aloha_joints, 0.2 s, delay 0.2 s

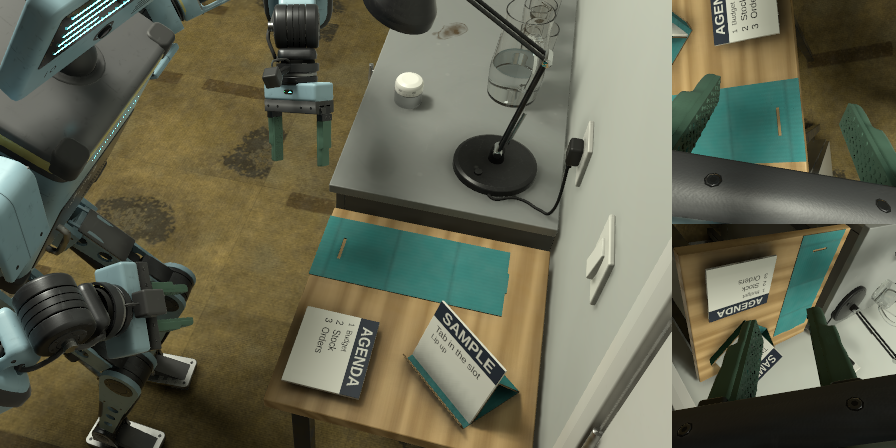R joints 24 86 29 133 118 -65 23, 396 -272 1010, 31 64 -70, -43 75 50, 34. L joints 141 46 -93 120 -74 58 -39, 463 69 996, 16 -54 -82, -89 28 -36, 90. Torso joints 335. Base. Camera 739 -749 1807, -17 64 -75, 97 26 1
[2.454, 0.798, -1.624, 2.091, -1.293, 1.011, -0.679, 0.82, 0.420, 1.502, 0.507, 2.323, 2.055, -1.135, 0.404, 0.31, 0.335, 0.000, 0.000, 0.000]

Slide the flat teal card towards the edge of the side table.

[2.285, 0.870, -1.708, 2.148, -1.882, 0.699, -0.004, 0.82, 0.404, 1.211, 0.304, 2.379, 1.930, -0.899, -0.064, 0.31, 0.335, 0.000, 0.000, 0.000]
